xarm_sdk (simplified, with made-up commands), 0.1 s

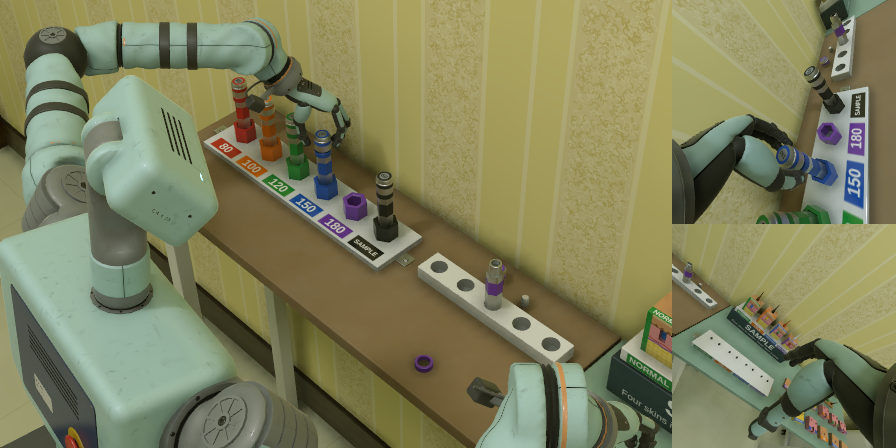R 317 -470 329, 0 0 -100, 100 0 0, 81, tips 13 -10 103, 18 89 104, 3 90 105. L 527 340 125, -1 0 -100, -86 51 1, 32, tips 13 -17 105, 21 -62 106, 6 -61 105. Base. Camera -212 -875 1237, 39 63 -67, 82 -57 -5
right.set_servo_cartesian([316.6, -470.5, 329.3, -179.9, -0.1, 90.1])
right.set_gripper_position(850)
right.move_thumb(12.6, -10.3, 103.3)
right.move_index(17.8, 89.0, 104.3)
right.move_middle(3.4, 89.6, 105.3)
left.set_servo_cartesian([527.2, 339.6, 124.9, 179.3, -0.2, -121.0])
left.set_gripper_position(339)
left.move_thumb(12.6, -16.9, 104.6)
left.move_index(20.7, -62.1, 105.9)
left.move_middle(5.9, -61.2, 105.1)
base.move(0.0, 0.0, 0.0)

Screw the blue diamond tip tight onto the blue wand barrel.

right.set_servo_cartesian([316.7, -470.4, 329.3, -179.9, -0.1, 90.1])
left.set_servo_cartesian([527.8, 339.0, 125.4, 179.8, -0.3, -97.2])
left.move_thumb(12.8, -16.3, 104.6)
left.move_index(19.8, -61.9, 105.9)
left.move_middle(5.9, -61.8, 105.1)
base.move(0.1, -0.1, 0.0)
